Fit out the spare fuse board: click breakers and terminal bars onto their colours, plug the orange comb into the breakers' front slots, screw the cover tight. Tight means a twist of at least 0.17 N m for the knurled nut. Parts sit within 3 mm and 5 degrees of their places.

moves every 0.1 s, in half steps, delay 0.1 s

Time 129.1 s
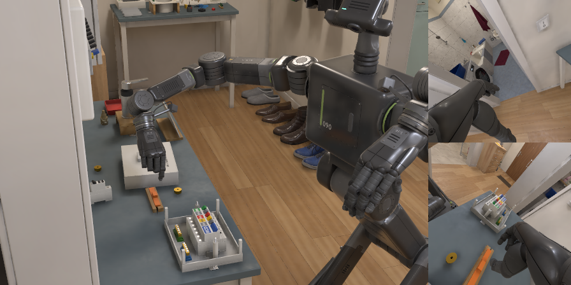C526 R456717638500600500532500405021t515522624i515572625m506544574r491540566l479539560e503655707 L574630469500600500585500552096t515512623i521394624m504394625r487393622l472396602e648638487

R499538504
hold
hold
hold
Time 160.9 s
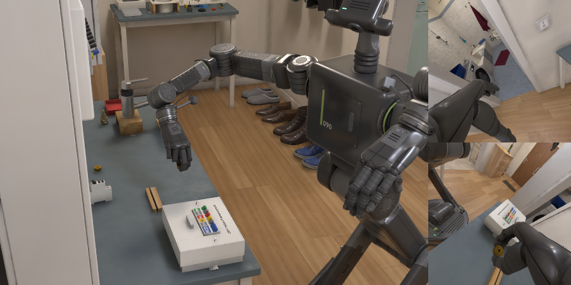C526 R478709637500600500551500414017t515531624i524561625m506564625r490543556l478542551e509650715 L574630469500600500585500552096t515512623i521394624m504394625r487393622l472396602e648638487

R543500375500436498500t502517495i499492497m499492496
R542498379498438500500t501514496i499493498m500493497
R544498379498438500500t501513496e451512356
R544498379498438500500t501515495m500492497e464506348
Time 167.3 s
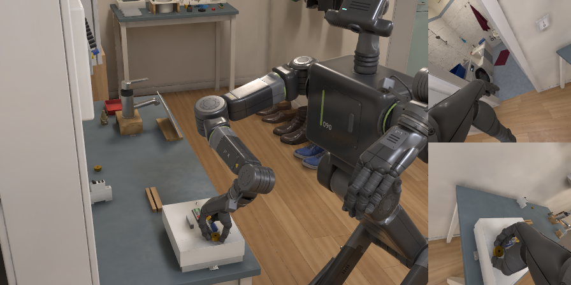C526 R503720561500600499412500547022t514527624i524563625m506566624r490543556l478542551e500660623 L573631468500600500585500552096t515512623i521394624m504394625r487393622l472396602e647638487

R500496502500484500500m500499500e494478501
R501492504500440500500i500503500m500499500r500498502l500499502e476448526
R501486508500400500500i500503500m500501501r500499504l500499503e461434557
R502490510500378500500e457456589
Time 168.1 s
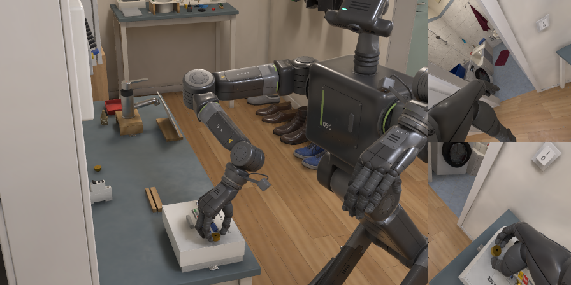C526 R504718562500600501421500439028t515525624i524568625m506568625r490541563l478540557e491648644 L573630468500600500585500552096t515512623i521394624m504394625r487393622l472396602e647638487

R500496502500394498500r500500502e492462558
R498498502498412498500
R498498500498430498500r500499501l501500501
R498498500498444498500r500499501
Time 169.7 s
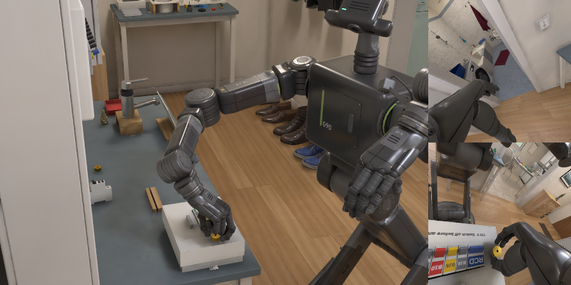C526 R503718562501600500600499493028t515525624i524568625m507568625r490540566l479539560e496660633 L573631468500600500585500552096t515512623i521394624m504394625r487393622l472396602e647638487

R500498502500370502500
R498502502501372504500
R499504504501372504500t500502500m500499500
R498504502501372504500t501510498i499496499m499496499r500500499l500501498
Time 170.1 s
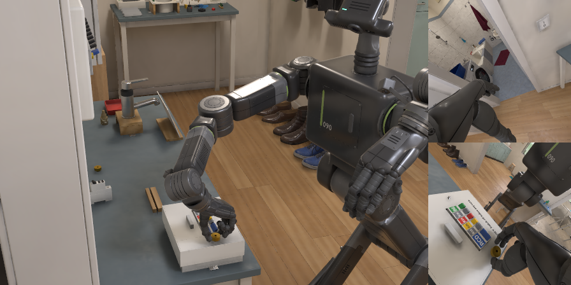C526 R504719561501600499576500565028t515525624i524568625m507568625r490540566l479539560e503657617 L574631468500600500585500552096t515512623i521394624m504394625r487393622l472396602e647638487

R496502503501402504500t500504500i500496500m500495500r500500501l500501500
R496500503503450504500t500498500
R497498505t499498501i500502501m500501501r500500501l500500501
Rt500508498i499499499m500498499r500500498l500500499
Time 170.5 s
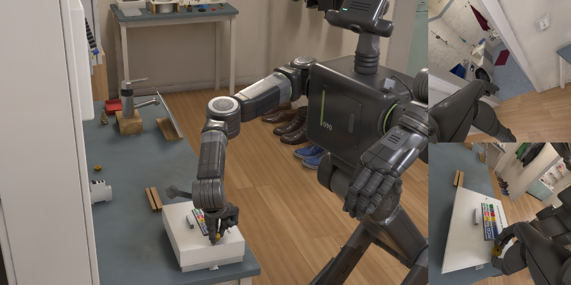C526 R504719562500600500530500595023t515527624i524565625m506564625r490540566l479540560e508656610 L574631468500600500585500552096t515512623i521394624m504394625r487393622l472396602e647638487

Rt501519495i499493498m499493497r500500497l500500497
Rt502523493i499490497m499490496r500500497l501500497
Rr500500497
Ri498491497r500500497l501501498
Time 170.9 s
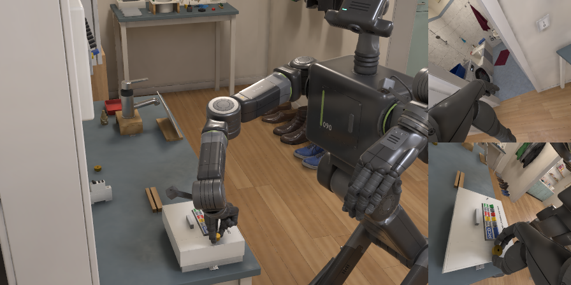C526 R503720561500600501531500595017t515531624i524564624m505563624r490540563l479540557e509655610 L573631468500600501585500552096t515512623i521394624m504394625r487393622l472396602e647638487

R501498504498528500500t503520493m500491497l501500498e498498502
R501498504498572500500r500500497l500500498
R499498504498606500500l500500498
R499498506500618500500e465520553
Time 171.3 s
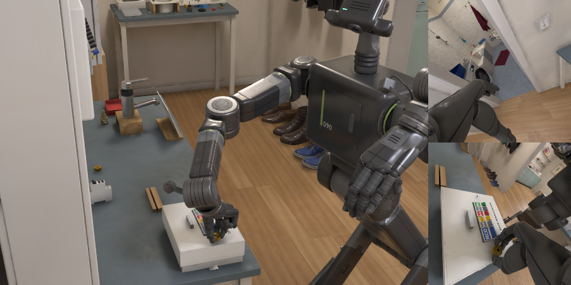C526 R503720561499600500567501575017t515531624i523564624m505562624r490540560l479540554e506657613 L574631468500600500585500552096t515512623i521394624m504394625r487393622l472396602e647638487

R501498504500618500500m500492497r500501497l500501498
R501498504500618500500e451518592
R501498506498620498500
R501498506498618500500r500501499l500501498e455512617
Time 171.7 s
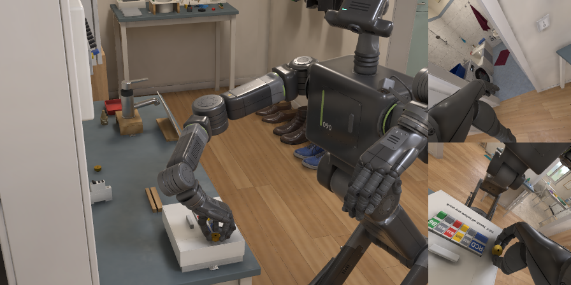C526 R503720562499600501600501502017t515531624i523564624m505562625r490541557l478541552e497661630 L573631468500600500585500552096t515512623i521394624m504394625r487393622l472396602e647638487

R501498504498620500500
R503498504498618500500e471496613
R503498504498612498500t502520493r499501499
R503498504498598500500e485468576
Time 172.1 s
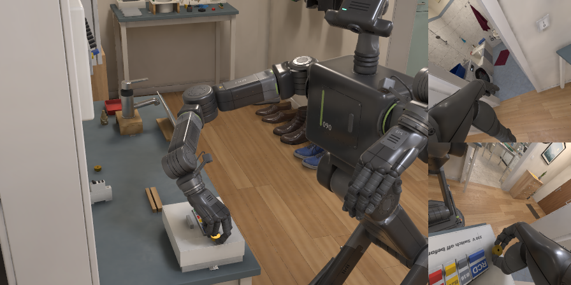C526 R503720562500600501570501428017t515531624i523564624m505562625r490542557l478542551e491661652 L574631468500600501585500552096t515512623i521394624m504394625r487393622l472396602e647638487

R503498504498588500500
R503498504498578500500e492456534
R503498504498572500500e493454517
R503498504498568500500
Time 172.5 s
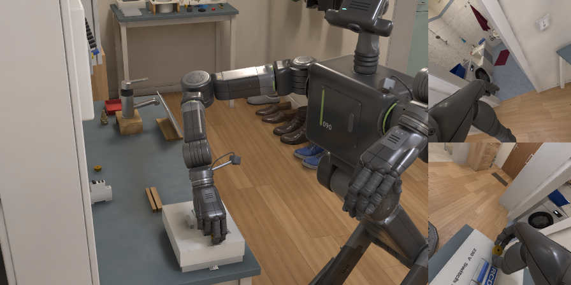C526 R503720562500600501527501404017t515531624i523564624m505562625r490542556l478542551e489655659 L574631468500600501585500552096t515512623i521394624m504394625r487393622l472396602e647638487

R505498503500570500500
R505498503500574500500
R502498502500578500500
R502498502500588500500
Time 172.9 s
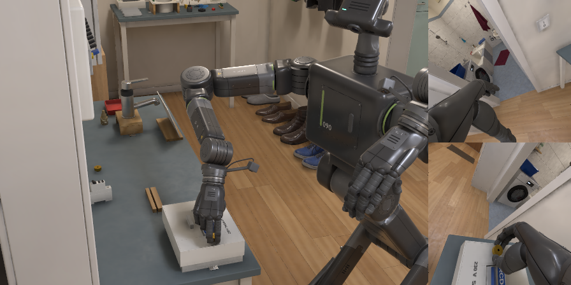C526 R503720562501600501470501404017t514532624i523564624m505563625r490542556l478542551e489653660 L573631468500600500585500552096t515512623i521394624m504394625r487393622l472396602e647638487

R502498502500602500500e509536446
R502498500500614502500
R502498500500618502500e522534405
R500498500500620502500
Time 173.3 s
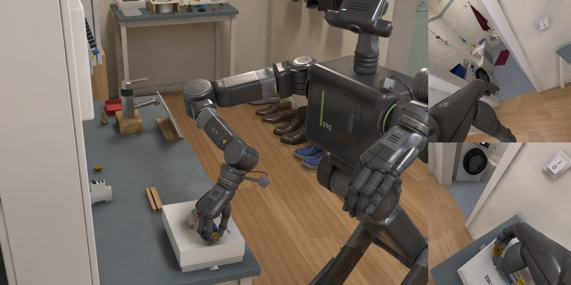C526 R504720562501600500413501450017t514531624i523564624m505563625r490542556l478542551e492661646 L574631468500600500585500552096t515512623i521394624m504394625r487393622l472396602e647638487

R500498500500620500500e539534398
R500498502502620500500e539510398
R500498502502618500500e536472400
R500496502502598502500t501511497i499495499m500495498e528456418
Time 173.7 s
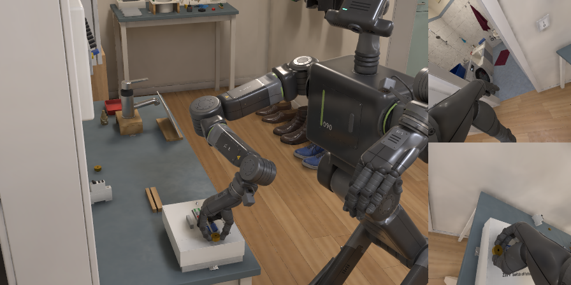C526 R504720562501600499402501520017t514531624i523564624m505562625r490542556l478542551e497664632 L574631468500600500585500552096t515512623i521394624m504394625r487393622l472396602e647638487

R500494502502556502500t500501500i500499500m500499500e516464455
R498492502t500499500i500501500m500501500
Rt501499500i500502500m500501500
R501496504t501499500i500502500m500502500
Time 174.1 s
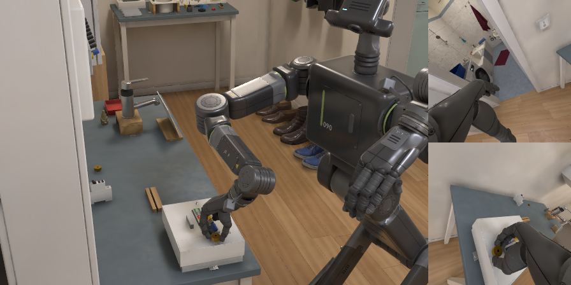C526 R503719562499600500415500552021t513529624i523565625m505564625r490542556l478542551e501658622 L573631468500600500585500552096t515512623i521394624m504394625r487393622l472396602e647638487

Rt501499500i500503500m500502500
Ri500500499m500502500
R502498502500494498500t500499499i500499500e498488498
R500494502500456498500e484454515
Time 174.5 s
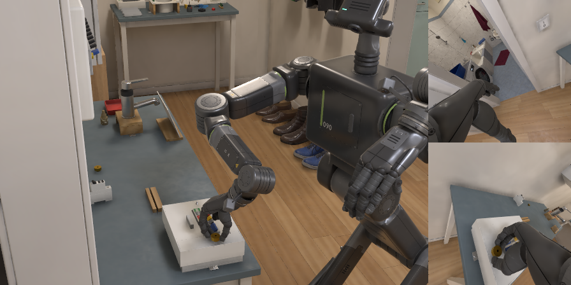C526 R504719562500600500415500552024t514527624i523566624m505566625r490542556l478542551e501658622 L574631468500600500585500552096t515512623i521394624m504394625r487393622l472396602e647638487

R499490504500410500500t500499500i500500501m500502500r500499502l500499501
R501492506500380500500r500498503
R503498506500374500500t501499501i500502500m501502500r500499506l501498505
R501496504500374500500r500499505l501499503e466466595
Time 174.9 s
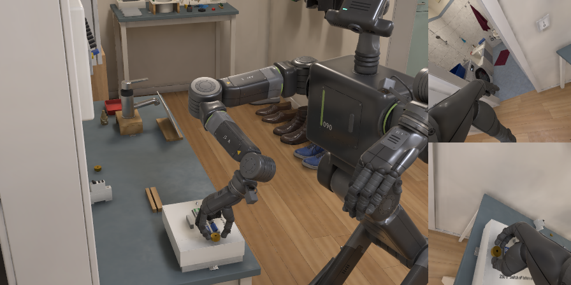C526 R504718562500600500402500481026t514526624i523566625m505568625r490540559l478541552e493648635 L574631468500600500585500552096t515512623i521394624m504394625r487393622l472396602e647638487

R500496502500374498500t501499500l500500504
R500498502500376498500r500500502l500499504e480466593
R500498502498382498500i500501501r500500502
R500496502498402498500r500500502l501499503
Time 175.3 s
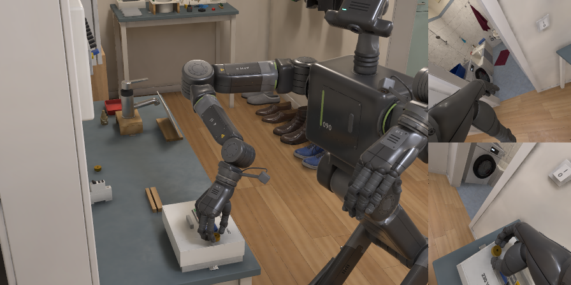C526 R504718562500600502451502413028t515525624i523568625m506569625r490540563l478539558e489641652 L573631468500600500585500552096t515512623i521394624m504394625r487393622l472396602e647638487

R498496500498428498500r500500502e500462522
R500498500498444498500r500500502l501500501
R498498500498450500500
R498500502500452500500
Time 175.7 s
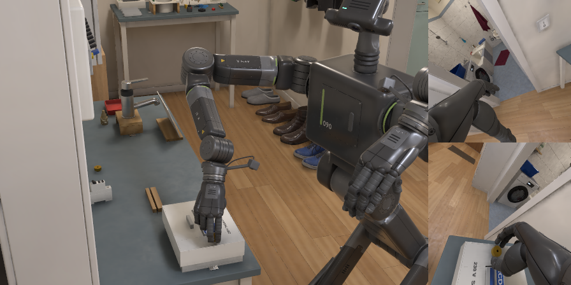C526 R504718562500600501489501401028t515525624i523569626m506569625r490540565l479539559e489635655 L574631468500600500585500552096t515512623i521394624m504394625r487393622l472396602e648638487

R498496502500452500500e500496500
R498496502498452500500e494544513
R500498502498450500500e492576524
R500498502500448500500e496584515
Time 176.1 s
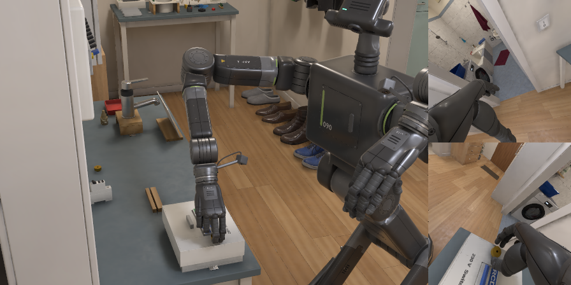C526 R503718562500600500526500404028t515525624i523569626m506569625r490540566l479539559e489640656 L574631468500600500585500552096t515512623i521394624m504394625r487393622l472396602e647638487

R500498502500448500500e501578504
R500498502500436500500e508586486
R500500502500412500500e515588459
R500500502500390500500
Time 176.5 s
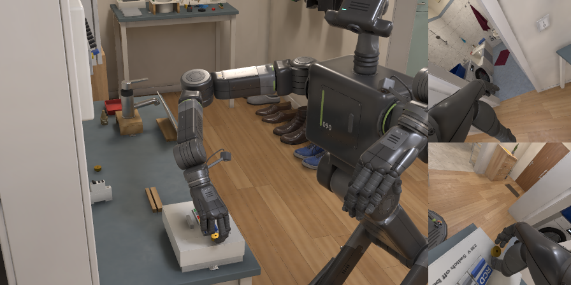C526 R503718562500600501560501420028t515525624i523569626m506569625r490540566l479539559e489652656 L574631468500600500585500552096t515512623i521394624m504394625r487393622l472396602e647638487

R500500502500378500500
R500496502500374500500
R502498502500372500500e543482371
R500498502500372502500
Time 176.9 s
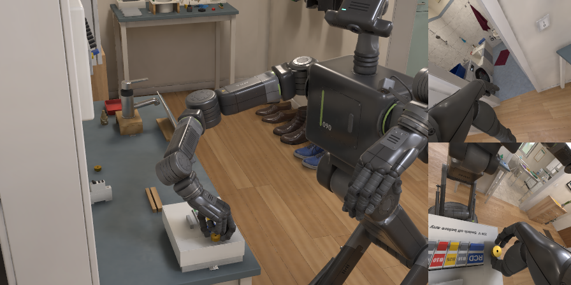C526 R503718562501600500600499491028t515525624i523569626m506569625r490540566l479539559e494661637 L573631468500600500585500552096t515512623i521394624m504394625r487393622l472396602e647638487

R498500502501374504500e556474389
R498502502501372504500i500498500m500499500
R498504502501372504500t501507499i500495499m500496499r500500499l500500499
R498502502501390504500t500503500m500496500r500500501l500500501e533480454
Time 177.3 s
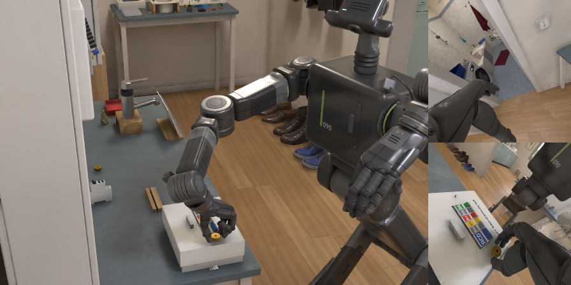C526 R504719561501600499561500579026t515526624i523567626m506567625r490540566l479539559e506656612 L574631468500600500585500552096t515512623i521394624m504394625r487393622l472396602e647638487

R498500502503438504500t500504500i500497500m500496500
R497498505500476502500i500498500m500499500r501500500l500501500
R497498505500496502500t501511497i499494498m500496498r500500497l501500498
Rt501512497
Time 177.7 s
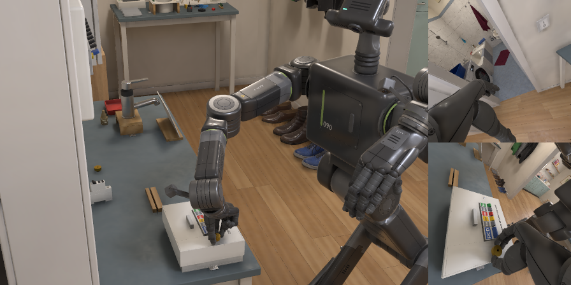C526 R503720562500600500536500593020t514529624i523563625m506564625r490540565l479539559e508654610 L573631468500600500585500552096t515512623i521394624m504394625r487393622l472396602e647638487

Ri500494499m500495499r500500497l501500497
R500498502500520500500t502513497i500493499m500495499r500500497
R501498504500564500500t502514496i499492498m500494498l501500497
R501498504498606500500t502515495i498491497m499493497r500500497l500500498e474516535
